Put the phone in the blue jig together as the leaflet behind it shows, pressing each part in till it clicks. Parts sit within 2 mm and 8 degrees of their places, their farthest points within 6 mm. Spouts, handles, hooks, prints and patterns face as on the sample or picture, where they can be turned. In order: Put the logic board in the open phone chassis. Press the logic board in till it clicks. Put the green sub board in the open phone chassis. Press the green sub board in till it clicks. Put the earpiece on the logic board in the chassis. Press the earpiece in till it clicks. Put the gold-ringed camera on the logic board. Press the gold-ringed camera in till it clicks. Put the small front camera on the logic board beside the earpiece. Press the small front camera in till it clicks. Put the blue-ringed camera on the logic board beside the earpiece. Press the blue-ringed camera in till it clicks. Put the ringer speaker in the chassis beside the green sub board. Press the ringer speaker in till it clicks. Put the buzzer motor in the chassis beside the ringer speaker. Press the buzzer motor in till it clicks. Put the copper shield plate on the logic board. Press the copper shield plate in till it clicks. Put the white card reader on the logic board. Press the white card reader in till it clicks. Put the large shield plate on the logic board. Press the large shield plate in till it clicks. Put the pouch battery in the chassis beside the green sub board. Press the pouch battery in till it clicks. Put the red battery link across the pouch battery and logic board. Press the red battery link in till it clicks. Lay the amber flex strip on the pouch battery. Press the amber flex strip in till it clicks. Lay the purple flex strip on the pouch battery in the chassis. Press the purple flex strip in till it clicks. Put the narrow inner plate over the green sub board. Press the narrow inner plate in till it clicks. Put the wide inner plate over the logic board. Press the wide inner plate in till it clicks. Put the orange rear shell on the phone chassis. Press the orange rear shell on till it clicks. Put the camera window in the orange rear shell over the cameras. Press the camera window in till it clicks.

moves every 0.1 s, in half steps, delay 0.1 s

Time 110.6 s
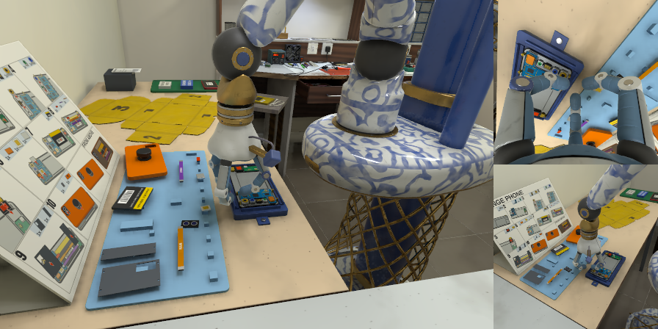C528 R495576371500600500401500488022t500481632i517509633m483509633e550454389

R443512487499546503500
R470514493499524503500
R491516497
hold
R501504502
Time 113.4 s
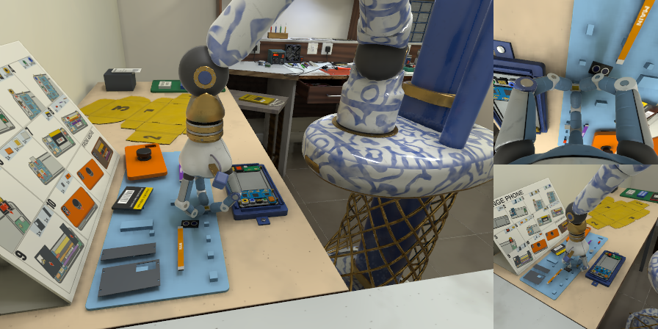C528 R486582369499600500401500516014t500485633i513507632m488507633e543463382

hold
R503494501
R505484503
R520476508500502500500
R537474515500506500500
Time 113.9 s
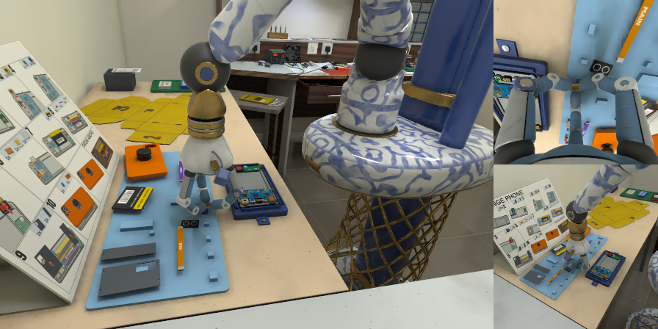C528 R487580369499600500401500516014t500485632i513507632m488507632e543462383

R562478524500510500500e547464516
R582486532502514499500
R591492535502516499500
R588494537500514500500
R571496530499512498500t500503498i497498498
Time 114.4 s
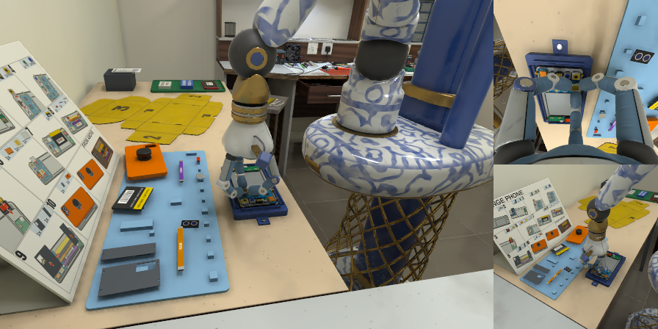C528 R506576376499600500404499527014t500485632i513507632m488507632e555452388

R551502521501508497500
R529510512t500502499i498499499m502498499
R510514505502502499500
R500510500
Ri498498499
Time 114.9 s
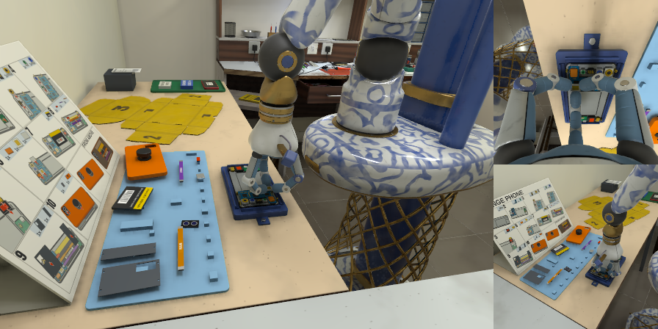C528 R515578380499600500405499532014t500485632i513507632m488507633e560448392

hold
hold
hold
R499506498499498498500
R499510498499496498500
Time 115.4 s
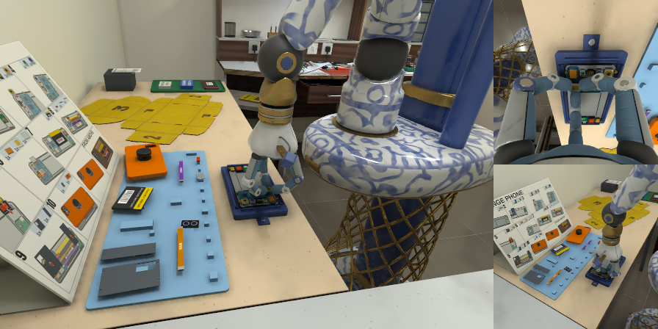C528 R515578380500600500405500532014t500485633i513507633m488507633e560449392

R499510498
R500506500i499499499m501499499
Rt500501500
Rt500499500i501501500m500500499
R500500500t500498500m499501500
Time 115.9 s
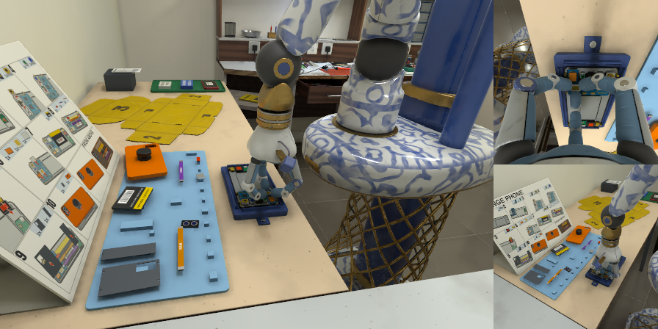C528 R515580380500600500405500530014t500485633i513507632m487507633e558450391

Rt500497500i502502500m498501500
Ri503502500m497502500
hold
hold
hold
R500496500
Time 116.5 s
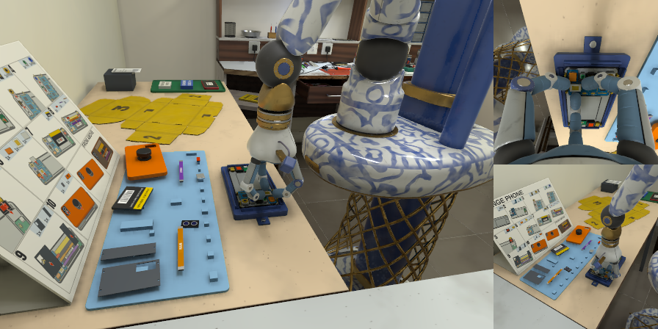C528 R515580380500600500405500530021t500482633i516509632m484509633e558450391

R500492500
hold
hold
hold
R500498500t500506500i496498500m505498500
R500496500
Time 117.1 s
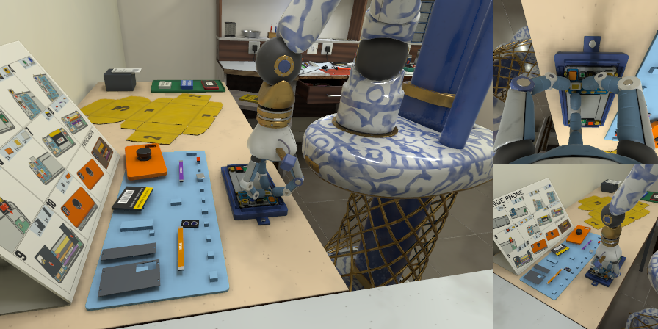C528 R515579380500600500405500530021t500482633i516509633m484509633e559449391

Rt500505500i496498500m504497500
Rt500504500i496498500m504497500
R501500502t500504500i496497500m504497500
Rt500504500i496497500m505497500
R501500502502500499500t500505500i495497500m505497500
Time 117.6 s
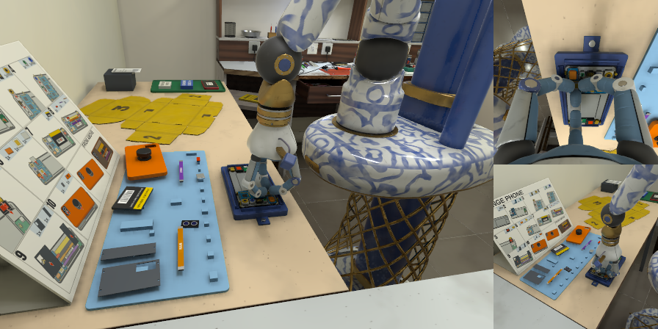C528 R515579380500600500405500530006t500490633i511506633m490505633e559449391

R499500503t500505500i495498500m505498500
R499504503t500502500i497499500m502499499
R501508502t500503498i496498497m505497496
R500510500t500504497i495497496
R500510500i496497497
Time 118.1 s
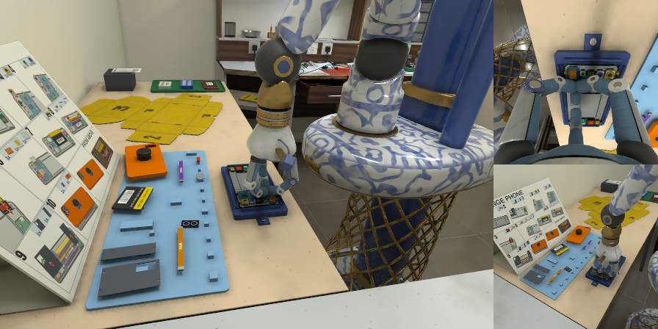C528 R515580380501600501405500530000t500493634i507504634m493504634e559450391

R500512500t500508494i489493491m512493491
R502514499t500513490i483490485m518489484
R502518499t500515488i480488482m521488481
R502520499t500514490m520488483
R502524499i482489484
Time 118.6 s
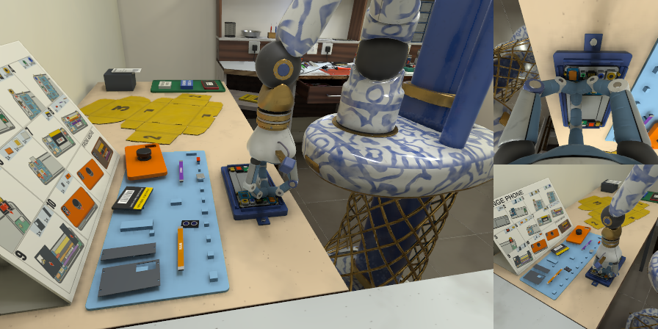C528 R515581380500600500405500531000t500495631i506504631m494504631e558450390

R502526499
R502528499m519488484
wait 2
R502506499
R502488499i482489485
R500478500t500507494i489493490m512492489
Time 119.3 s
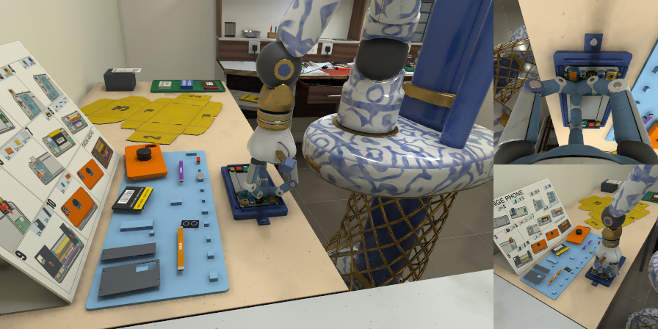C528 R515581380500600501405500531000t500495631i506504631m495504632e558450390

R494474502t500494500i502500497m499500497
R474482511500498500500t500487500i511506500m489506500
R453488524500496500500t500486502i511506501m488506501
R422494538500494500500i509505502
R400500549500492500500e439522499
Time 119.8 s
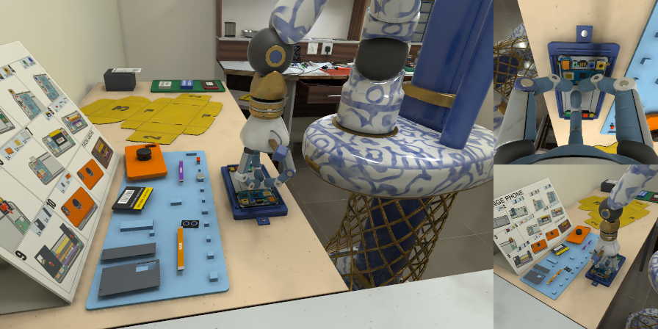C528 R510576383500600501404500529016t500484632i513508631m487508632e558449393

R388506555501492502500t500499500e429530500
R391508554499492503500e426532505
R412510546499494503500
R435512532501494502500
R465516516
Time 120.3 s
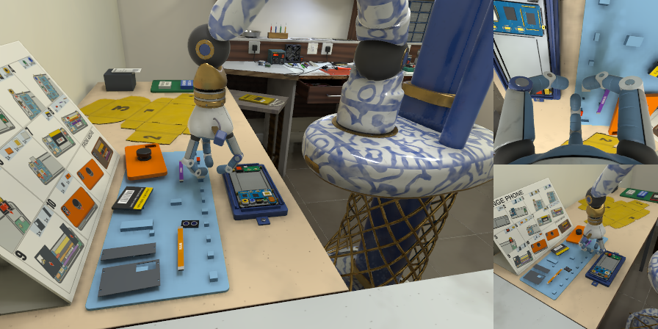C528 R484577396500600500403500523025t500480633i518510633m482510633e540456394

R489516506
R500510500
hold
hold
hold
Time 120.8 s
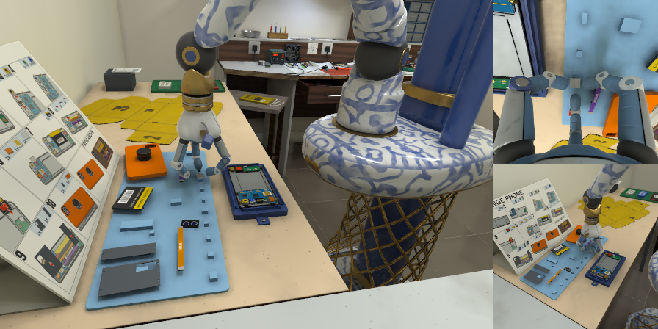C528 R479580398500600501402499521025t500480633i518510633m482510633e535459394

hold
R500502500
R502506499498500501500
R502508499
R502508499
R500508500
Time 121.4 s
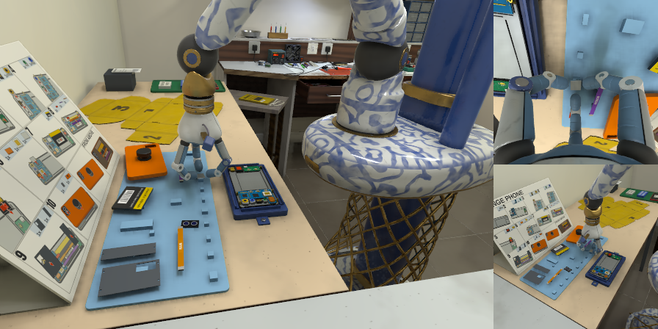C528 R479581398499600500402499521025t500480633i518510633m482510633e535459394

R500508500
hold
R500502500
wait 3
Rt500506500i496498500m505498500
hold
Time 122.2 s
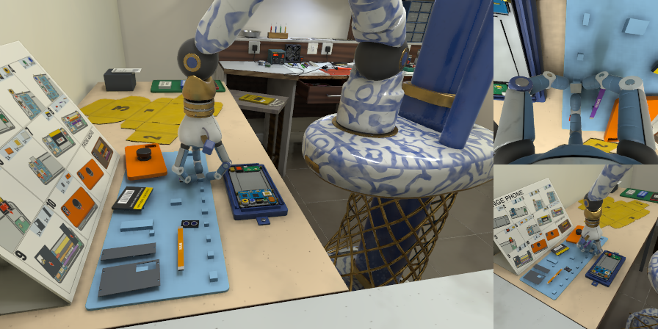C528 R479583398499600500402499521025t500480633i518510633m482510633e534460394

Rt500505500i496498500m505497500
Rt500499500i499500500m501499500
Rt500501498i497498497m503498497
Rt500502498i496498497m504498497
Ri496498498
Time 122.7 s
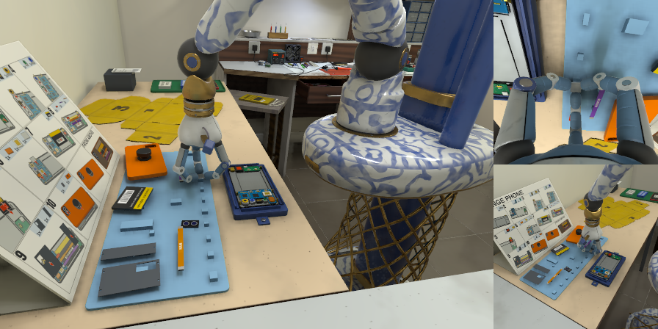C528 R479583398499600500402499521017t500484633i515508633m486508633e534460394

Ri497498499m502499499
hold
hold
R500494500499502498500i497498498
R503486497
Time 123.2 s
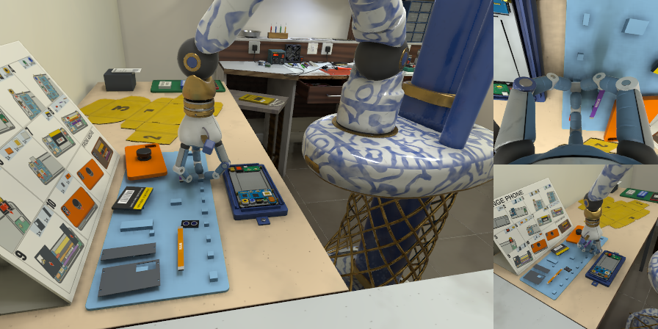C528 R479583398499600500402499521016t500484632i514508633m487508632e534460394

R517482488500502500500
R534480474500504500500
R553480457500506500500
R569484446500508500500m501499500
R577486439500510500500
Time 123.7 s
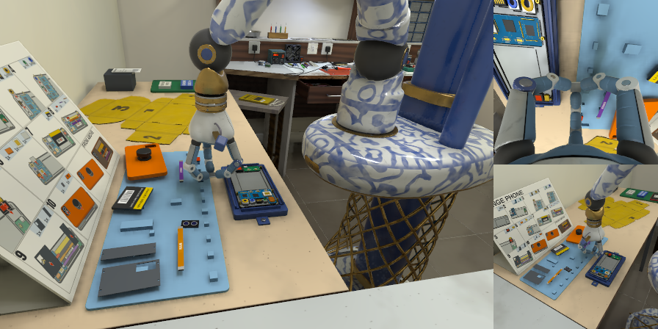C528 R488578391500600499403500525016t500484632i514508633m487508632e541456393

R576490442499510498500
R562496452499506498500
R543502465499504498500
R523510480
R508514493
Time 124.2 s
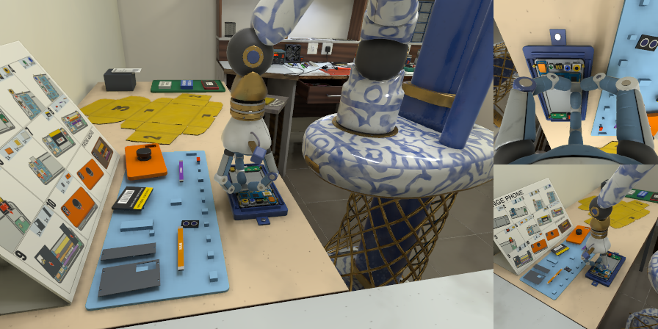C528 R504577378500600499405500531016t500484632i514508632m487507633e554451390

R501510502
hold
R500500500
hold
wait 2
R498504501501498502500
